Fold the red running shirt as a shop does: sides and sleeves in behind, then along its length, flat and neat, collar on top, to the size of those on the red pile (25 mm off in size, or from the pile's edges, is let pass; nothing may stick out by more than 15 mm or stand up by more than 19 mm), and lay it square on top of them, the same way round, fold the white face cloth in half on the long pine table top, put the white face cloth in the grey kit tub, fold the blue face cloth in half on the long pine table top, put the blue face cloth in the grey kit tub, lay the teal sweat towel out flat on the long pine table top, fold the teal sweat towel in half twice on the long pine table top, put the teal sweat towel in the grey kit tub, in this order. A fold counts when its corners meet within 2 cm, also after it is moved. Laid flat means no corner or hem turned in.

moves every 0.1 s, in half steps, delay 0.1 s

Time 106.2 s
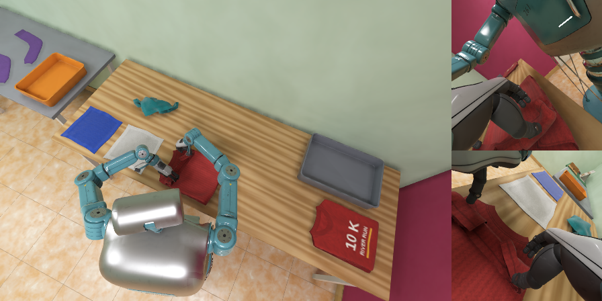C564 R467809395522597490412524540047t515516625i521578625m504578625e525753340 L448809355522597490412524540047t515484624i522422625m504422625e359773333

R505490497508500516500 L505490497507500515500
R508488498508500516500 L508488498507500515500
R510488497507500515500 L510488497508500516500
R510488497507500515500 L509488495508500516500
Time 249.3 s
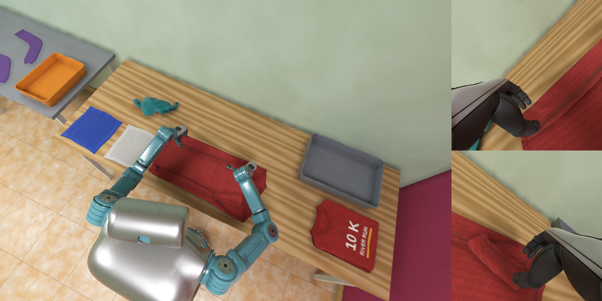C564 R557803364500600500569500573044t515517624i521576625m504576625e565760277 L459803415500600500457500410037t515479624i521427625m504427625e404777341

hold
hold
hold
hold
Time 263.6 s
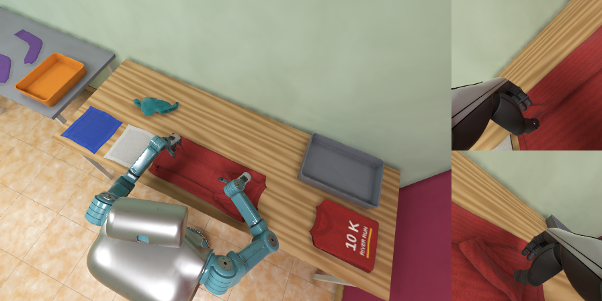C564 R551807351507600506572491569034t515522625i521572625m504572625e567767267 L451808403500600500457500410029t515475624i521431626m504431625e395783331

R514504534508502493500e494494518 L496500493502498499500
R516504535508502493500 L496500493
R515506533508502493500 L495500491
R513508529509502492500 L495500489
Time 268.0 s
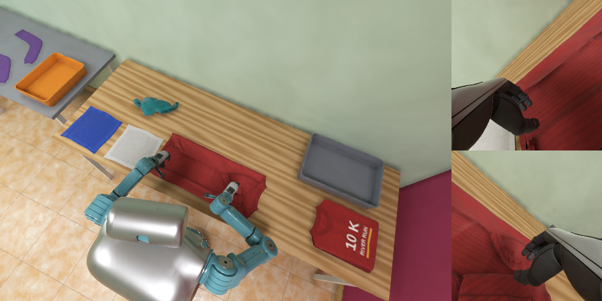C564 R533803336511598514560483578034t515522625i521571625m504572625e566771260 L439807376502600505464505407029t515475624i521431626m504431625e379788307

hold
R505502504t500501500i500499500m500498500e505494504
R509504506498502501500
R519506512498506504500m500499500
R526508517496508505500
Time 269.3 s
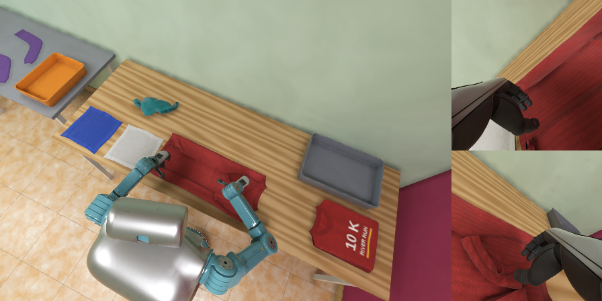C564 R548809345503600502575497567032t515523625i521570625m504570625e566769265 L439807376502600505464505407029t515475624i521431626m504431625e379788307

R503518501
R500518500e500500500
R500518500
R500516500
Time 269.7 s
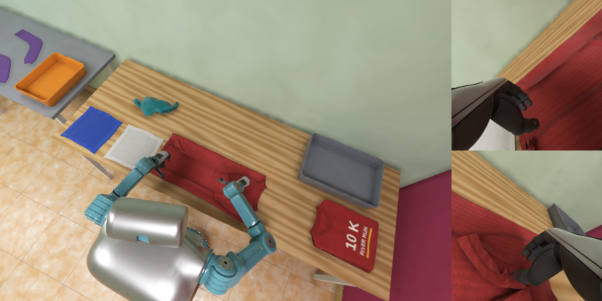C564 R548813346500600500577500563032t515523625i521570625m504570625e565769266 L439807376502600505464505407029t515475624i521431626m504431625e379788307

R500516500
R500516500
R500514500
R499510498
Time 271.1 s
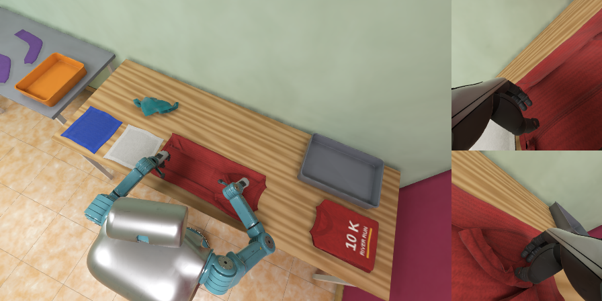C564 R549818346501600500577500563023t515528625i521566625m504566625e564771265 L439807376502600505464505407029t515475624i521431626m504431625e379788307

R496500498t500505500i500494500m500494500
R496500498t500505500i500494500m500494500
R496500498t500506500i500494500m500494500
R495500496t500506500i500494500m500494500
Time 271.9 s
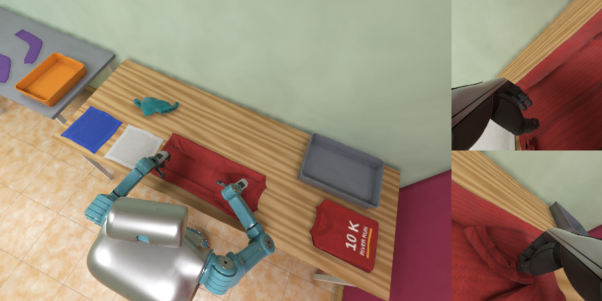C564 R547818344500600500577499563000t515538626i522554626m504552626e564771264 L439807376502600505464505407029t515475624i521431626m504431625e379788307

Rt501515495i498489496m501495497
Rt503527489i497482493m501490495
Rt504533484i498477489m501488493
Ri496479490
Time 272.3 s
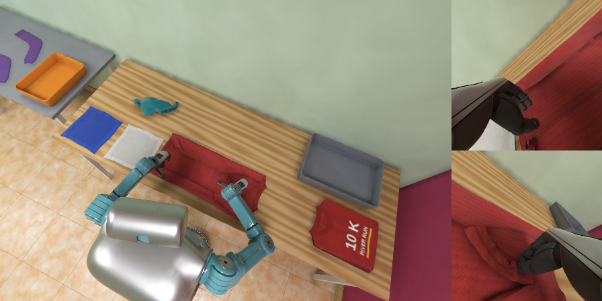C564 R547818344500600500577500563000t516539626i523551626m504552626e564771264 L439807376502600505464505407029t515475624i521431626m504431625e379788307

Rt503533485m500489494
Rt504532485
hold
hold
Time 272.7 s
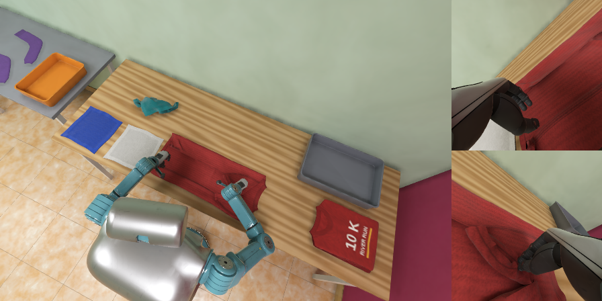C564 R547818344500600500577500563000t514541625i521549625m502550625e564771264 L439807376502600505464505407029t515475624i521431626m504431625e379788307

R500498500
R502496499
R502492499
R501488497
R501484497
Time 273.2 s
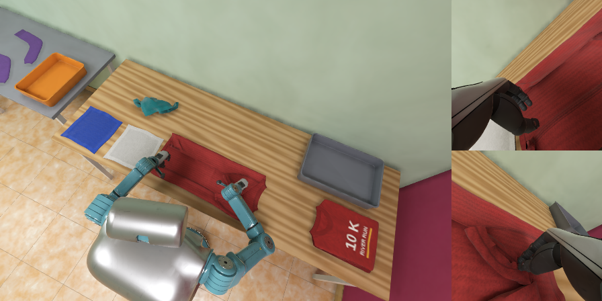C564 R547817344500600500577500563000t514541625i521550625m502549625e564771264 L439807376502600505464505407029t515475624i521431626m504431625e379788307

R500482496
R500480496
R499480494
R500480493498500501500
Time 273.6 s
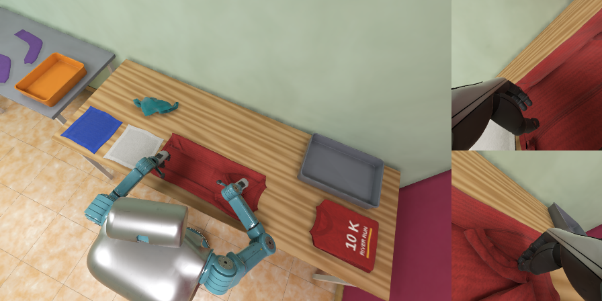C564 R547814343501600500577499563000t514541625i521550625m502549625e565770264 L439807376502600505464505407029t515475624i521431626m504431625e379788307

R499480491497498502500
R497480488498496504500
R496482481498496504500
R494482475497496502500
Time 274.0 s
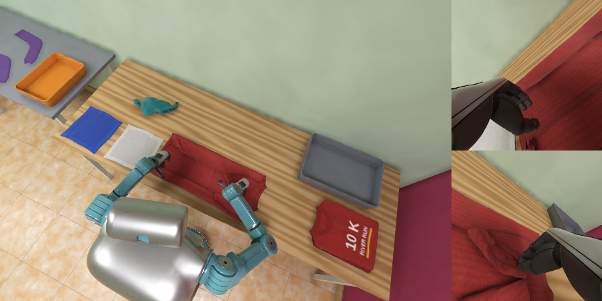C564 R546809341499600499576501564000t514541625i521550625m502549625e566769263 L439807376502600505464505407029t515475624i521431626m504431625e379788307

R492482475497496502500
R493484476498496504500e513490490
R495486480
R496490486498498501500
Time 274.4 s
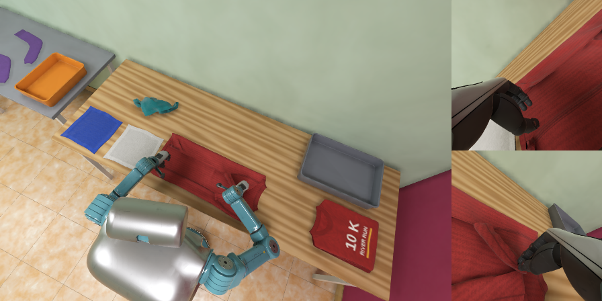C564 R545806336497600497575504567000t514541625i521550625m502549625e569768261 L439807376502600505464505407029t515475624i521431626m504431625e379789307

R497496490
hold
hold
hold
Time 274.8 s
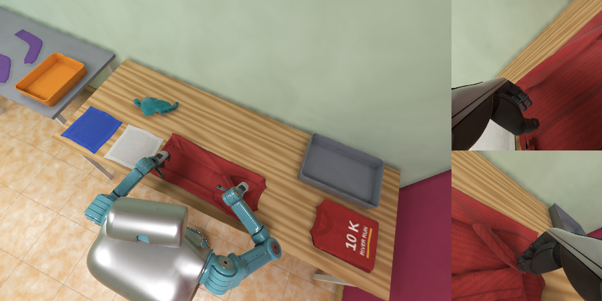C564 R544804334497600496574505567000t514541625i521550625m502549625e569767260 L439807376502600505464505407029t515475624i521431626m504431625e379789307

hold
R500498500
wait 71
R500504500
R499508498503500498500
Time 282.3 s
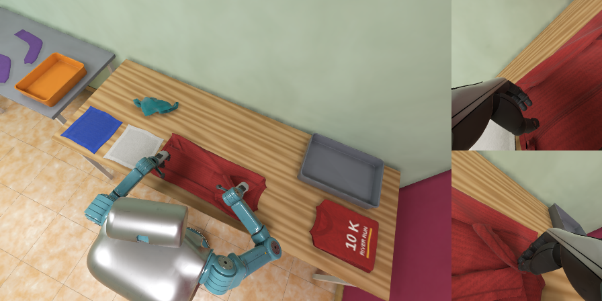C564 R544804334497600496574505567000t514541625i521550625m502549625e569767260 L439807376502600505464505407029t515475624i521431626m504431625e379789307

R498514497504502495500
R498518497506504491500
R495522496506504491500
R495524496508502493500
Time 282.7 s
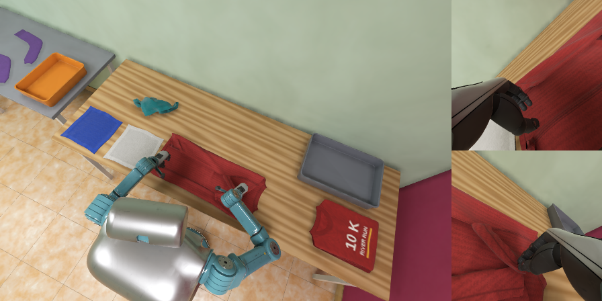C564 R544807334500600499575500566000t514541625i521549625m502549625e569769259 L439807376502600505464505407029t515475624i521431626m504431625e379789307

R498522497506502491500
R497522495508504490500
R495522496508504490500
R495522496508502493500
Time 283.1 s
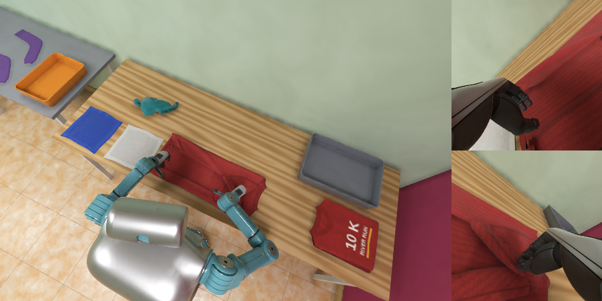C564 R544812333506600505576492564000t514541625i521549625m502549625e567771257 L439807376502600505464505407029t515475624i521431626m504431625e379789307

R496516498506502494500
R499510498
R500504500
hold
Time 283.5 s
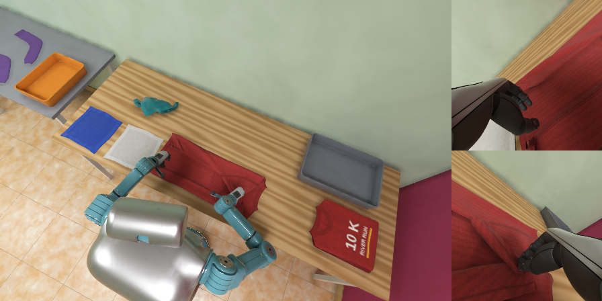C564 R543815333511599509577486563000t514541625i521549625m502549625e565773256 L439807376502600505464505407029t515475624i521431626m504431625e379789307

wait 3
Rt505528487i498483492m503492496
Rt503513494i499497498m502500498
Rt502494498i500511500m502513500
Rt501484500i500516501m501513500
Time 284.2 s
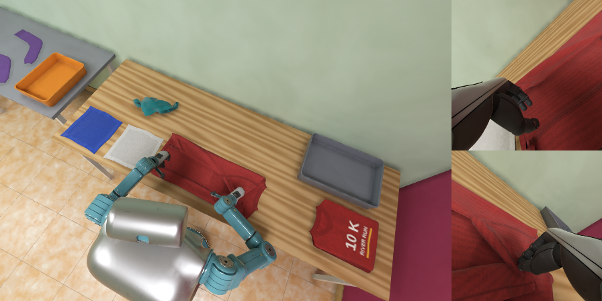C564 R543815333511599508577486563000t514541625i521550626m503550625e565773256 L439807376502600505464505407029t515475624i521431626m504431625e379789307

Rt501483500i500517500m501515500
Rt500488501i500510500m500509501
Rt500497500i500503499m500504500
Rm500501500
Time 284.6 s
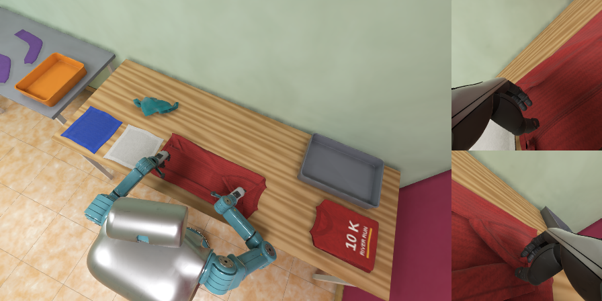C564 R543815333511599508577486563024t515527624i521567626m504565625e565773256 L439807376502600505464505407029t515475624i521431626m504431625e379789307

R497500499i500499500
hold
R496500498
R495500496
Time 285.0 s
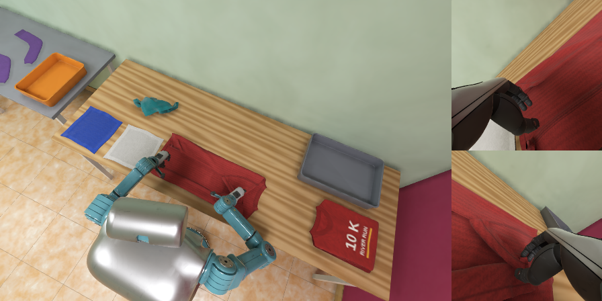C564 R543815332511599509577486563026t515526624i521567626m504568625e565773256 L439807376502600505464505407029t515475624i521431626m504431625e379789307

R494500494
R494500494
R492500495
R490500492
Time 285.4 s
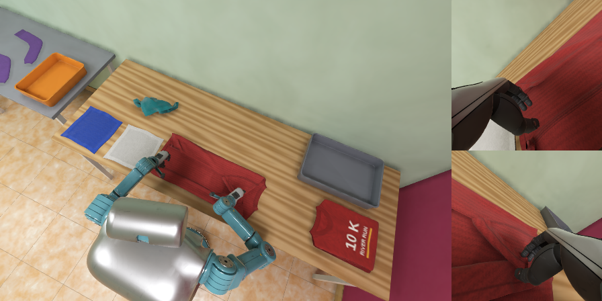C564 R542815331511599508577486563026t515526624i521567626m504568625e565774255 L439807376502600505464505407029t515475624i521431626m504431625e379789307

R489498490
R488496488
R489494490e501498502
R489494493
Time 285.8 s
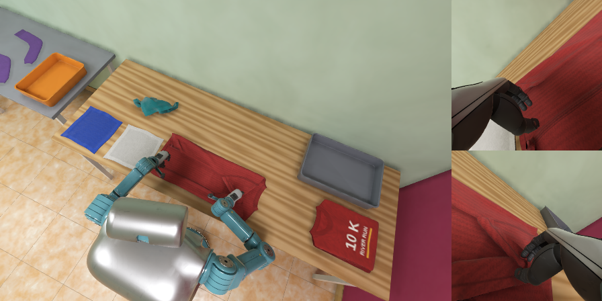C564 R539815329511599509577486563026t515526624i521567626m504568625e564775255 L439807376502600505464505407029t515475624i521431626m504431625e379789307

R492490498
R492484502
R494476509
R491470512
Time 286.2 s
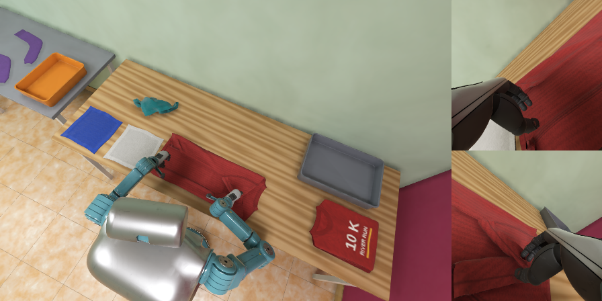C564 R538813329511599509577486563026t515526624i521567626m504568625e564774256 L439807376502600505464505407029t515475624i521431626m504431625e379788307

R491466512
R494470513
R496476509
R498484508
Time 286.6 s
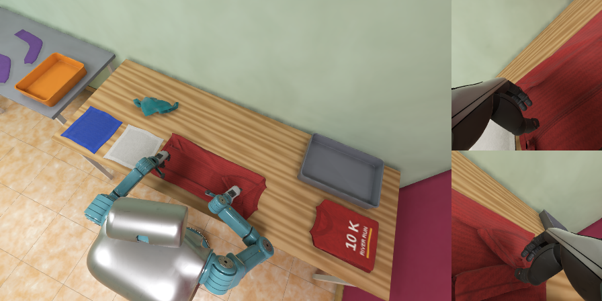C564 R536806332511599508577487563026t515526624i521567626m504568625e563774260 L439807376502600505464505407029t515475624i521431626m504431625e379788307

R499490505
hold
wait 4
Rt500499500i500501500m500501500
R501500502500498500500t500494500i500506500m500506500
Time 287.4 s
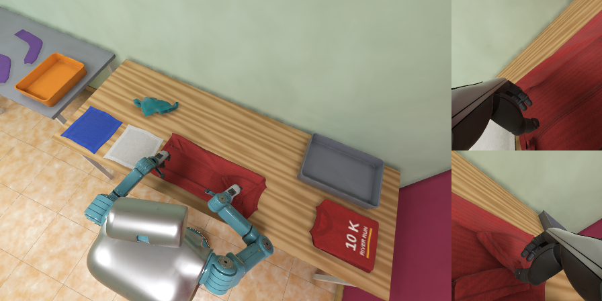C564 R536804333511599508577486563026t515526624i521567626m504568625e562773262 L439807376502600505464505407029t515475624i521431626m504431625e379788307

R501500502500496500500t500488500i500512500m500512500
R501500506500494500500t500484500i500516500m500516500
R501500509500490500500t500482500i500517500m500517500
R502500511499486498500t500482500i500517500m500517500
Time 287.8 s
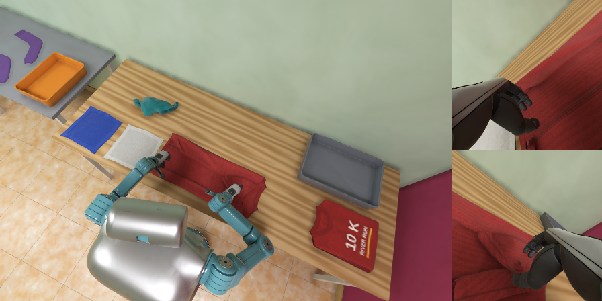C564 R536804333510599509575486565048t515516624i521579626m504579625e563773262 L439807376502600505464505407029t515475624i521431626m504431625e379788307

R503500512497482499500t500484500i500514500m500515500
R503500517498480501500i500509500e521480499
R505500520498476501500
R505500523498472501500
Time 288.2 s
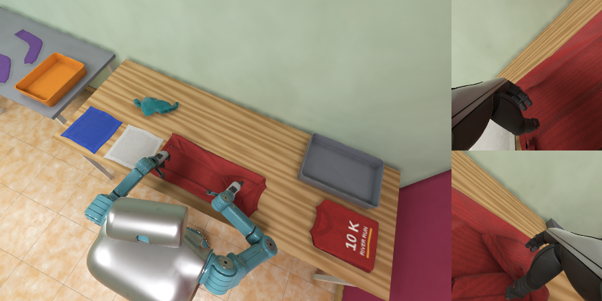C564 R536804336509599509565487575089t515494624i521599626m504599625e566770261 L439807376502600505464505407029t515475624i521431626m504431625e379788307

R506500525498468501500
R506500525496464500500
R506500525496464500500
R506500525498464501500
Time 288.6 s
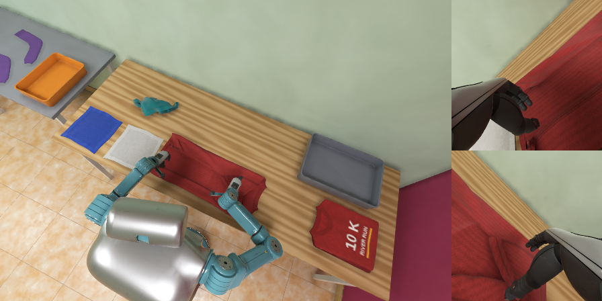C564 R537804341507599508548489587090t515494624i521599626m504599625e570766260 L439807376502600505464505407029t515475624i521431626m504431625e379788307

R505500523498464501500
R505502523496462500500
R504502521496462500500
R504502521497464502500
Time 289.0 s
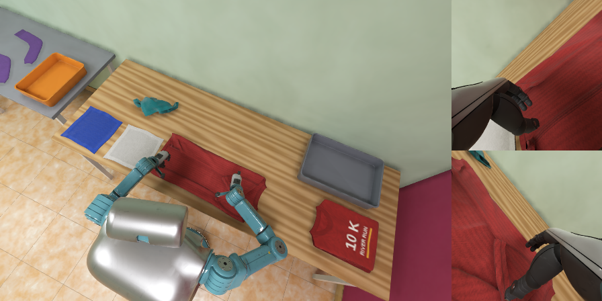C564 R538804346505600507523492597090t515494624i521599626m504599625e574761260 L439807376502600505464505407029t515475624i521431626m504431625e379788307

R504502519497464502500
R505502516497464502500
R504502514497464499500
R501502513497462499500e510472513
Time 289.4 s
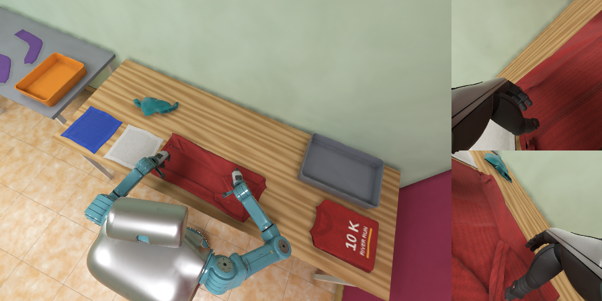C564 R539805350503600505496495600090t515494624i521599626m504600625e577757260 L439807376502600505464505407029t515475624i521431626m504431625e379788307

R503502512497462502500
R505502511497464502500
R503504510496464500500
R501504509497462499500
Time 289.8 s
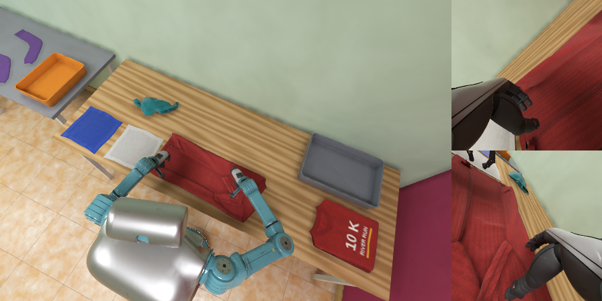C564 R539805353501600503467497594090t515494624i521599626m504600625e578752263 L439807376502600505464505407029t515475624i521431626m504431625e379788307

R499504505496464500500
R499504503497468502500
R501504502498472501500
R501510502497482499500
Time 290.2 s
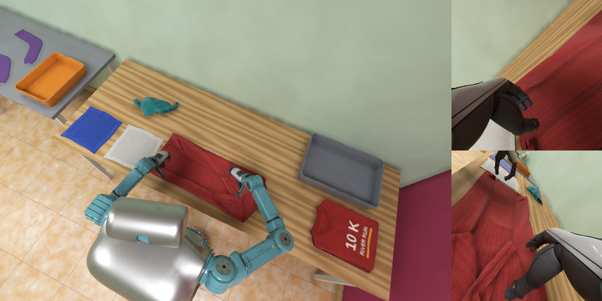C564 R539806354500600501447499585090t515494624i521599626m504600625e578750267 L439807376502600505464505407029t515475624i521431626m504431625e379788307

R498516501
R500524500498498497500
R500530500498500497500
R500530500
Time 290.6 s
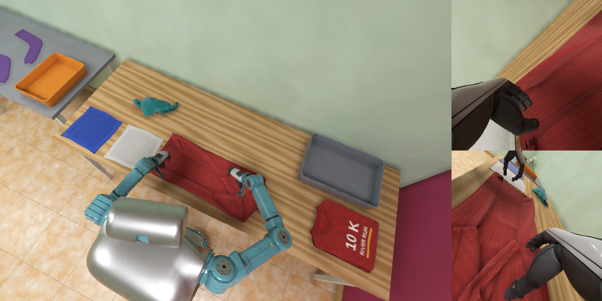C564 R539810354501600499440501580090t515494624i521599626m504600625e577751269 L439807376502600505464505407029t515475624i521431626m504431625e379788307

R500526500
R500524500499500498500
R500522500
R500516500
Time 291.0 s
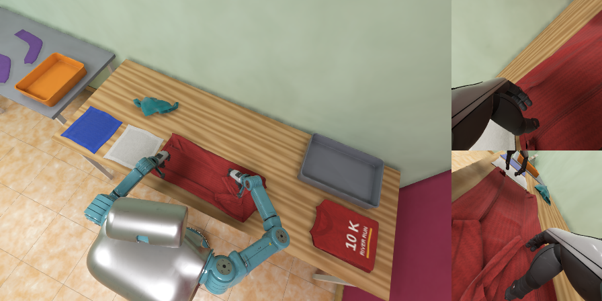C564 R539816354502600498440503580090t515494624i521599626m504600625e575753270 L439807376502600505464505407029t515475624i521431626m504431625e379788307

R500512500
R500508500
R500504500497500499500
hold
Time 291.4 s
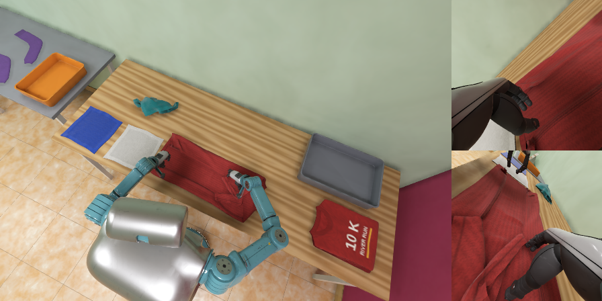C564 R540818354502600498440503580090t515494624i521599626m504600625e574754270 L439807376502600505464505407029t515475624i521431626m504431625e379788307

R500500500500500500500
hold
R500500500
hold
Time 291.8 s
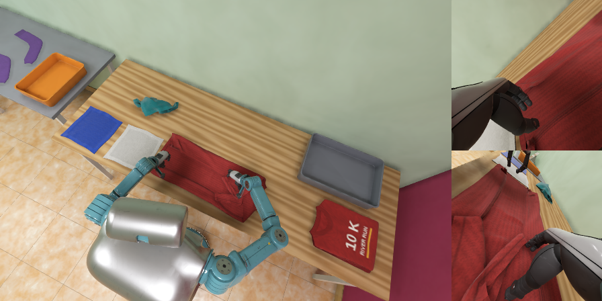C564 R539818354502600497440504580090t515494624i521599626m504600625e574754270 L439807376502600505464505407029t515475624i521431626m504431625e379788307

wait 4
R499500498
R495500496
R494500494
R491500494
R489502490
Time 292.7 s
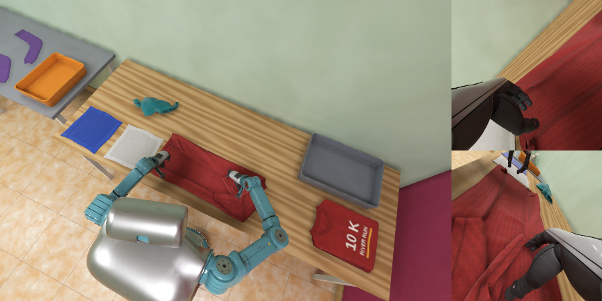C564 R539818353502600497440504580090t515494624i521599626m504600625e574754270 L439807376502600505464505407029t515475624i521431626m504431625e379788307

R487500489497500499500
R486500488
R484498489498500497500
R483498487496500498500
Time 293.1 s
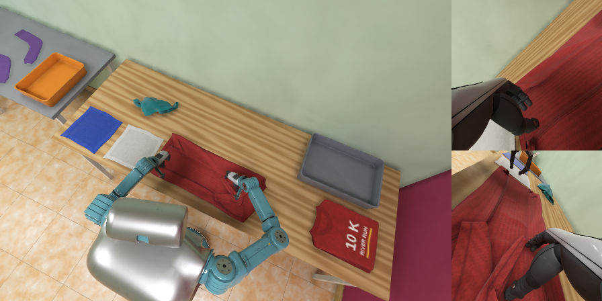C564 R536818351503600496440505580090t515494624i521599626m504600625e574754269 L439807376502600505464505407029t515475624i521431626m504431625e379788307

R483498487496500498500e505494501
R483498487e504494500
R484498486499500498500
R484498486 L500498500
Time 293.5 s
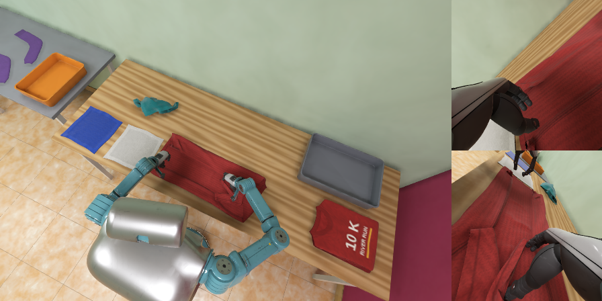C564 R533818348505600494440507580090t515494624i521599626m504600625e575754269 L439807376502600505464505407029t515475624i521431626m504431625e379789307

R483500484497500499500
R483500487
R483500487
R482500485499500498500
